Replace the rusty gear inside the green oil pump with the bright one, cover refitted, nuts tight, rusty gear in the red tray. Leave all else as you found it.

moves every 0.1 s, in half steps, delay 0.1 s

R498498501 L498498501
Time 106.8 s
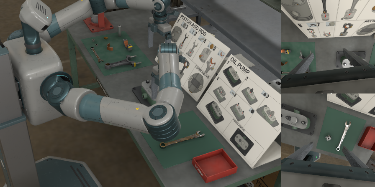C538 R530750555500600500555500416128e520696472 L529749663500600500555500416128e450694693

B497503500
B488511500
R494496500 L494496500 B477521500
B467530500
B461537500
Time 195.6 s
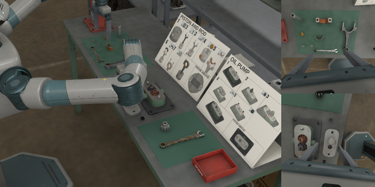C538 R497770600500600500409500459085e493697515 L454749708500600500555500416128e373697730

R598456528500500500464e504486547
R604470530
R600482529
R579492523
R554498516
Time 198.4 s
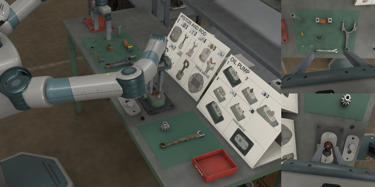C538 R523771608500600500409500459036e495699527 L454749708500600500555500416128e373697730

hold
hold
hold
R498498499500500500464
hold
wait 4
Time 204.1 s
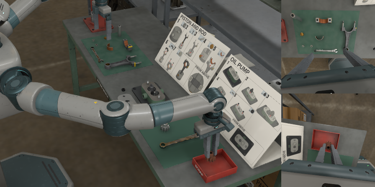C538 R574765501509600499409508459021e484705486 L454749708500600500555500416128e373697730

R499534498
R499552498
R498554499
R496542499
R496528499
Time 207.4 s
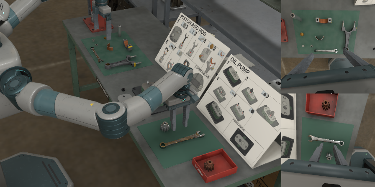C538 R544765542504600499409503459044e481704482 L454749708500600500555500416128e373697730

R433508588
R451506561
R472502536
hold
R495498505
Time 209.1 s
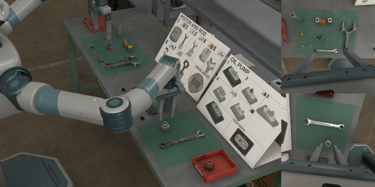C538 R533767557500600500409500459044e484703487 L454749708500600500555500416128e373697730

R501552498
R500552500
R498544499
R498530499
R496516499
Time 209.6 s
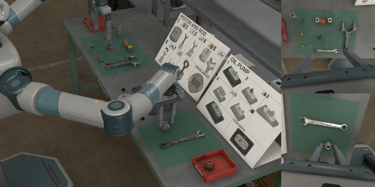C538 R534776557500600500409500459044e484706487 L454749708500600500555500416128e373697730

hold
hold
hold
R498496501500500500460
R498496501500500500460
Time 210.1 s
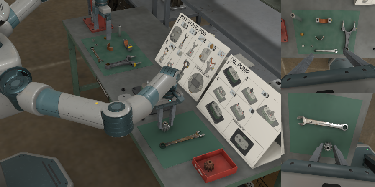C538 R534779557500600500409500459042e484707487 L454749708500600500555500416128e373697730

R498500501500500500490
R498500501500500500490
R498500501500500500490
R498500499500500500490
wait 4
R498490501
R498478501
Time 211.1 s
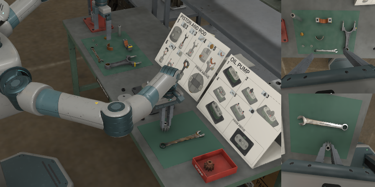C538 R534778557500600500409500459021e484707487 L454749708500600500555500416128e373697730

R498464501
R497454505
R492442521500502500500e506470522
R488432544500504500500
R482432574500506500500
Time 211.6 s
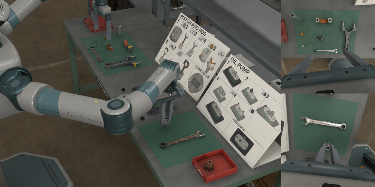C538 R533769560500600500408500460021e485703489 L454749708500600500555500416128e373697730

R478438600500508500500
R475450616500510500500
R474458621500510500500
R473468625500510500500
R470476627500510500500e521472607
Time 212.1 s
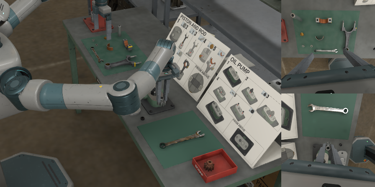C538 R529759581500600500406500466021e489697503 L454749708500600500555500416128e373697730

R471486625500510500500e518476610
R474490615501510498500e514482603
R478494589e509492581
R484494562502504499500e505496557
R491496533
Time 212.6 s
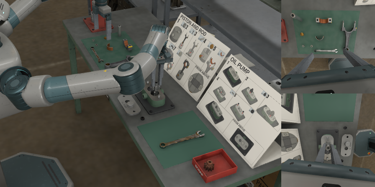C538 R524757605500600499404500472021e493692524 L454749709500600500555500416128e373697730

R494496513502502501500
hold
hold
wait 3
R498520499
R498542499500502500500
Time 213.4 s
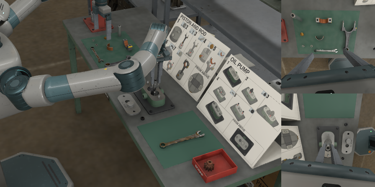C538 R523757608500600500404500473021e493692528 L454749708500600500555500416128e373697730

R498550499
R499538498
R498526499
R498522499
R498522499
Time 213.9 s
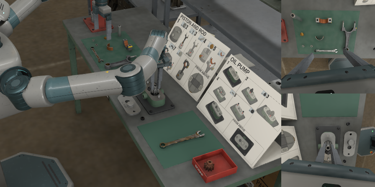C538 R524765608500600500403500474021e494696527 L454749708500600500555500416128e373697730

R498524499
R498522499
R498520501
R498514501
hold
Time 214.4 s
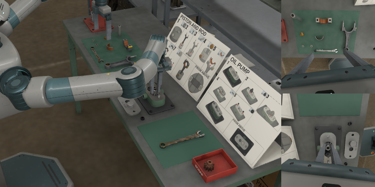C538 R524771608500600500403500474021e495699527 L454749708500600500555500416128e373697730

hold
hold
R498496501501500498515
hold
hold
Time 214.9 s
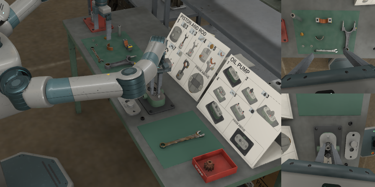C538 R524772608500600500403500474035e495699527 L454749708500600500555500416128e373697730

hold
hold
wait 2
R498486499
R498474499
R498454499
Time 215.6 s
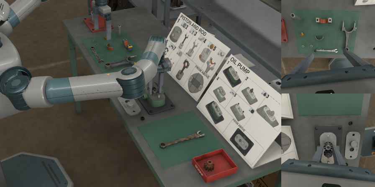C538 R524772608500600500403500474036e495699527 L454749708500600500555500416128e373697730

R494444498500500500540
R485456496500498500540e495476503
R472474490500496500533
R447492482500492500500
R422500475500488500500
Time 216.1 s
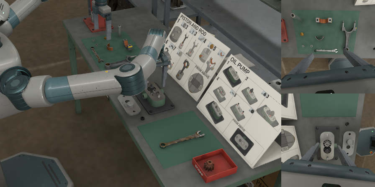C538 R521763607500600500404500473086e494694525 L454749708500600500555500416128e373697730

R402508470500486500500
R392520469499484502500
R399534469499486502500
R408544473499488502500e498514475
R429540479499490502500
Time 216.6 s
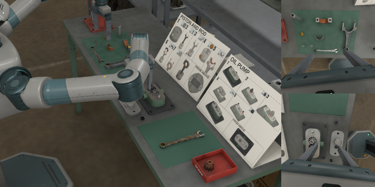C538 R503766602501600500407501463086e493695517 L454749708500600500555500416128e373697730

R452528485
R473514493
hold
hold
hold
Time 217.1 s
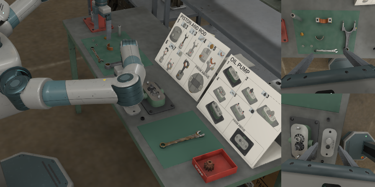C538 R493772599500600500409500459086e492697514 L454749708500600500555500416128e373697730

hold
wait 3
R498518499
R499538498500498500500
R499554498
R498554499
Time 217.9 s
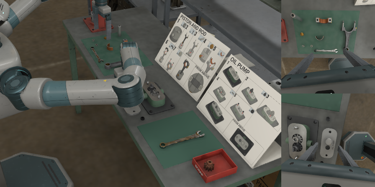C538 R493776599500600500409500459086e493698514 L454749708500600500555500416128e373697730

R498544499
R498532499
R498516499
hold
hold
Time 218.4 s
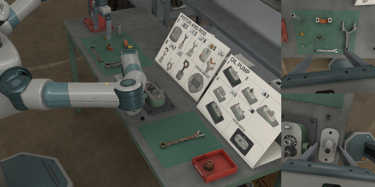C538 R493784599500600500409500459086e494703515 L454749708500600500555500416128e373697730

hold
R498498499500500500460
R498498499500500500460
R498498499500500500460
R498498499500500500490
R498498499500500500490
R498498499500500500490
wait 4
R498486499
R498472499
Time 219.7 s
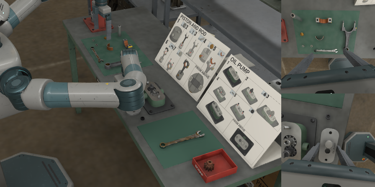C538 R493784599500600500409500459072e494703515 L454749708500600500555500416128e373697730

R498450499e496472501
R498436499
R503436503
R511446507
R531444515
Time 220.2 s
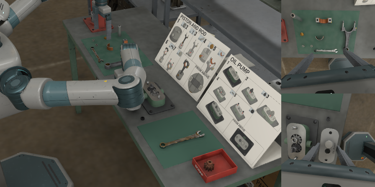C538 R493774599500600500409500459072e493697514 L454749708500600500555500416128e373697730

R552438524
R576440535
R592454543e505484557
R601472548
R599486547
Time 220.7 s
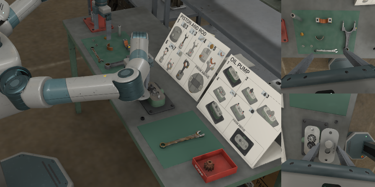C538 R508763605499600500409499459072e493694523 L454749708500600500555500416128e373697730

R580494536
R555496525
R528496512
R511496505
hold
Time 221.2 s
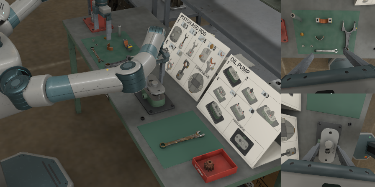C538 R522763612499600500409499459072e494695531 L454749708500600500555500416128e373697730

hold
hold
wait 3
R496508499
R496520499
R496528499
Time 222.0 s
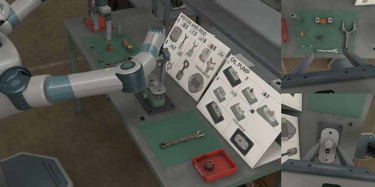C538 R522763612500600500409500459072e494695531 L454749708500600500555500416128e373697730

R498524499
R498522499
R498522499
R496522499
R498520499
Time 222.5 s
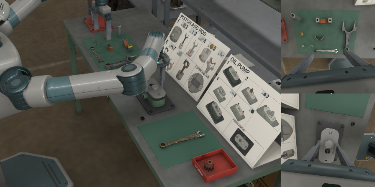C538 R522769612500600500409500459072e495698531 L454749708500600500555500416128e373697730

R499512498
hold
hold
hold
R496500499500500500514
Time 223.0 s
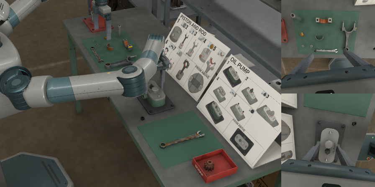C538 R522772612500600500409500459072e495700531 L454749708500600500555500416128e373697730

hold
hold
hold
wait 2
R498486499
R498472499
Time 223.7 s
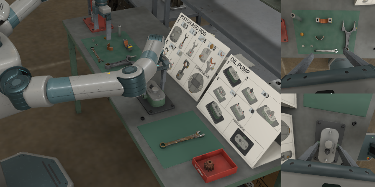C538 R522773612500600500409500459086e495700530 L454749708500600500555500416128e373697730

R498452499e495476509
R498444501500498500500e494470509
R491454504500488500500
R480476507500472500500
R461490514500444500500
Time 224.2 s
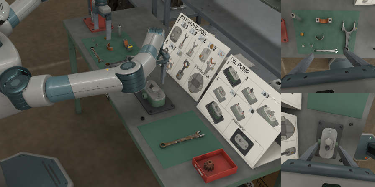C538 R521764612500600500411500455086e494695531 L454749708500600500555500416128e373697730

R444496522500416500460
R430496529500394500460
R423496531500384500460
R419496532500380500486e501502527
R417500532500378500500e501502529
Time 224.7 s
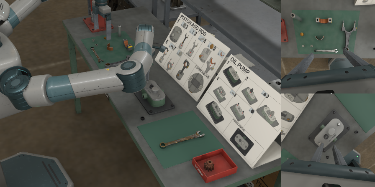C538 R508763618500600500459500409033e495696533 L454749708500600500555500416128e373697730

R417508534500378500500e501508533
R418520534500378500500e504520540
R423536531499382502500e505528543
R428544529499392502500
R442540522499416502500
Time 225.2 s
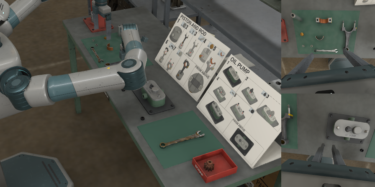C538 R490768626500600500554500416034e495699541 L454749709500600500555500416128e373697730

R459530514500442500500
R477514508500468500500
hold
hold
hold
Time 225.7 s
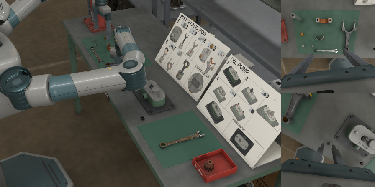C538 R485772628500600500574500433034e496702544 L454749709500600500555500416128e373697730

hold
hold
R501500498
R501500496
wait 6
R498516499
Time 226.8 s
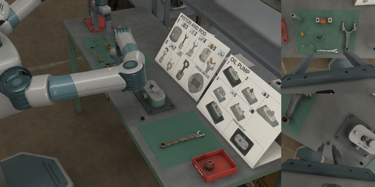C538 R485773628500600500574500433034e496702543 L454749709500600500555500416128e373697730

R498534499
R498550499
R498552499
R499544498
R499532498
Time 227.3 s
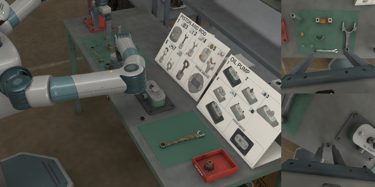C538 R485781628500600500574500433034e496706544 L454749709500600500555500416128e373697730

R499516498
R498506499
hold
hold
R498498499500500500466
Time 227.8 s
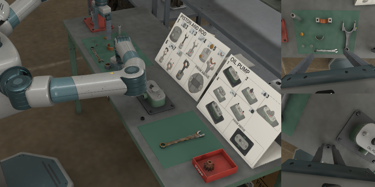C538 R485784628500600500574500433034e497709544 L454749708500600500555500416128e373697730

hold
hold
hold
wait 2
R499486498
R499474498
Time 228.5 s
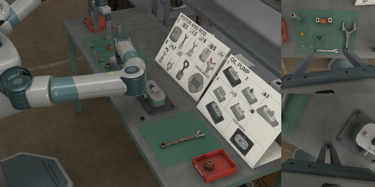C538 R485784628500600500574500433016e497709544 L454749709500600500555500416128e373697730

R501462498e497478503
R504452499500502500500e496470499
R519432499500510500500
R538416498500522500500
R569414496500538500500
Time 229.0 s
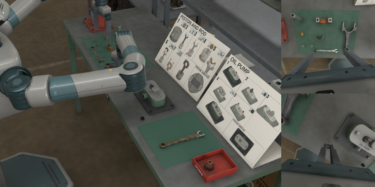C538 R487774628500600500572500431016e496704543 L454749709500600500555500416128e373697730

R595428494500550500500
R614454493500560500500
R618476492501562498500
R597492493501554498500
R570496494499538496500
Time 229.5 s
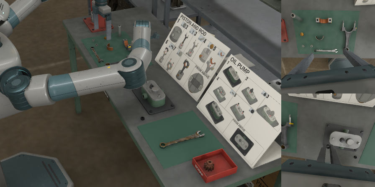C538 R510763626499600500536501407016e495699542 L454749709500600500555500416128e373697730

R538498498499522496500
hold
hold
hold
hold
hold
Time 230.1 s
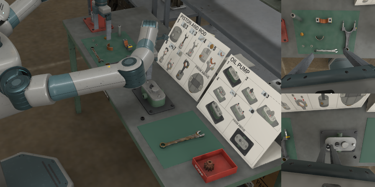C538 R515763626500600500527500404016e495698543 L454749708500600500555500416128e373697730

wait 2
R499508498
R499516498e501506504
R499522498
R499520498
R498518499502502501500
R498518499
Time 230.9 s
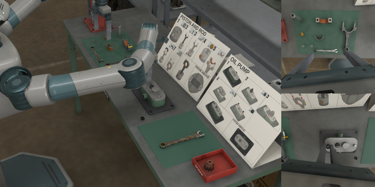C538 R515767626500600500527500404016e495700543 L454749708500600500555500416128e373697730

hold
hold
R499500498
hold
hold
R499500498500546500500
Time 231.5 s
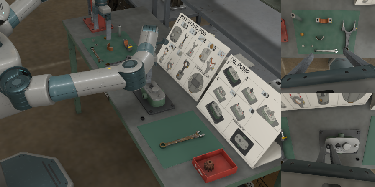C538 R515768626500600500526500404016e496701543 L454749709500600500555500416128e373697730

R499500498500592500500
R499500498500626500500e498490508
R499500498500636500500
R499500498500640500500
R499500498500640500500
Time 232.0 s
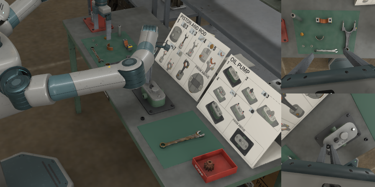C538 R515768626500600500456500410016e495699543 L454749709500600500555500416128e373697730

R499500498500640500500e496486507
R499500498500640500500
R499500498500640500500
R499500496500640500500
R499500496500640500500e496486507
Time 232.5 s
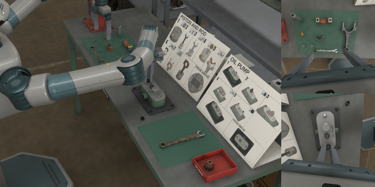C538 R515769626500600500400500493016e495696543 L454749709500600500555500416128e373697730

R499500496500640500500
R499500496500640500500
R499500496500640500500
R497500495500640500500e495482511
R497500495500640500500
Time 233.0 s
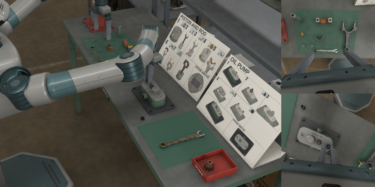C538 R516769626500600500444500583016e494693543 L454749709500600500555500416128e373697730

R497500495500640500500
R497500497500640500500
R497500497500640500500e493480513
R497500497500640500500
R497500497500640500500
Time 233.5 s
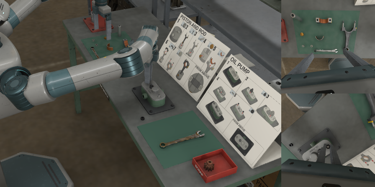C538 R516769626500600500553500585016e492687545 L454749708500600500555500416128e373697730

R497500497500636500500
R497500497500624500500e492480514
R497500497500606500500
R497500497500570500500
hold
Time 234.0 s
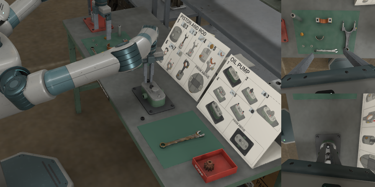C538 R515769626501600500598499519016e490683546 L454749708500600500555500416128e373697730

hold
hold
hold
R499500498500500500510
R499500498500500500508
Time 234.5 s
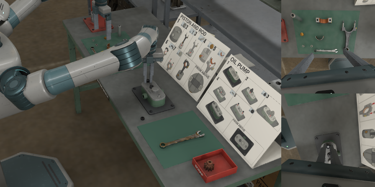C538 R515769626500600500600500510027e490682546 L454749709500600500555500416128e373697730

hold
hold
R498498499500474500500
R498498501500430500500
R498498499500390500500
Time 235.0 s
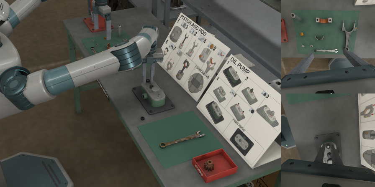C538 R515769626500600500598500518024e490682546 L454749709500600500555500416128e373697730

R498498499500368500500e510526501
R498498499500362500500
R498498499500362500500
R498498499500362500500
R498498499500362500500
